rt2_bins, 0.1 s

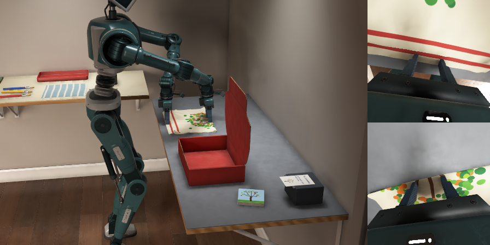R 508 -31 15, 8 0 -100, -2 -100 0, 59. L 282 -30 14, 0 0 -100, -3 -100 0, 52. Base. Camera 35 -2467 996, 13 92 -38, 99 -14 -1

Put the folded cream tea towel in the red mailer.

0 128 128 128 128 128 128 118 128 128 128 128 128 128 135 128 128 128
